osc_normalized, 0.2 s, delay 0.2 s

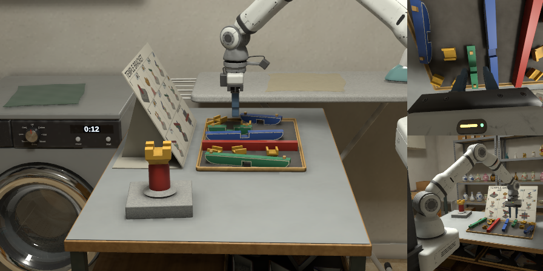R 598 -313 83, 0 1 -100, -2 100 1, 34. Base. Camera 534 1645 648, 8 -95 -31, -100 -8 -2

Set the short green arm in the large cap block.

[0.004, -0.003, -0.006, 0.000, 0.000, 0.000, 0.39, 0.000, 0.000, 0.000]
